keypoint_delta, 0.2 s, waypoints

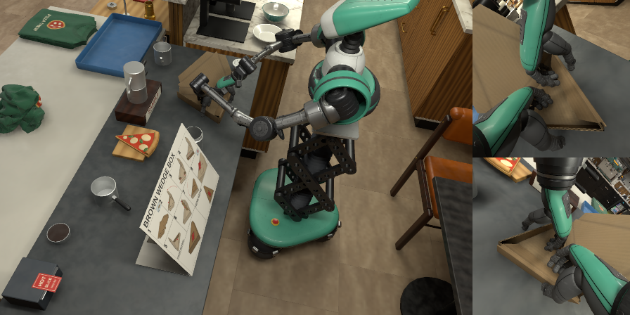R 69 1175 1308, 13 99 -3, -96 13 23, 31, tips 15 24 124, 21 73 126, 4 66 122, -12 70 122, -27 71 109. L -19 1193 1258, -4 99 -13, -20 -14 -97, 70, tips 15 -4 124, 21 -89 125, 4 -89 125, -12 -90 122, -28 -92 108. Base. Camera 2096, 8 77 63, 99 -10 0

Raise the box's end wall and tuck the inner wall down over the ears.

R496517501518494495510502496t500500500i500498499m500502504r500500500l500500500 L499510501499496490500502498t500499500i500498500m499497501r500500500l500500500 B500500500
